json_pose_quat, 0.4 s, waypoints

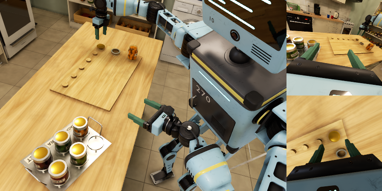R 301 -776 108, 0 0 -100, -82 -57 0, 68. L 406 -83 200, 42 -89 -17, -91 -42 0, 92. Base. Camera 723 336 786, -44 -57 -70, -87 47 16
{"right": {"position": [0.301, -0.776, 0.108], "rotation": [0.000, -0.887, 0.462, 0.003], "gripper": 0.068}, "left": {"position": [0.406, -0.083, 0.200], "rotation": [0.347, 0.645, -0.410, 0.544], "gripper": 0.092}, "base": [0.000, 0.000, 0.000]}

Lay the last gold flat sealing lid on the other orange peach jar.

{"right": {"position": [0.301, -0.777, 0.037], "rotation": [0.000, -0.885, 0.466, 0.003]}}
